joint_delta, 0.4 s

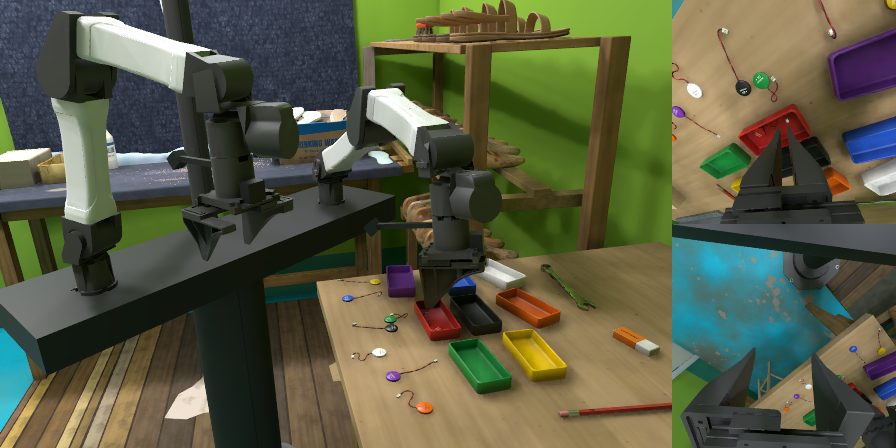R joints 21 9 98 72 90 20, 311 -187 161, 1 0 -100, -1 100 0, 75. L joints 24 63 41 66 90 49, 520 54 33, 15 -7 -99, -40 91 -13, 10. Camera 946 -594 449, -66 67 -34, 73 68 -5

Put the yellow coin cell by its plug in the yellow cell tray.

L520338665504504499508
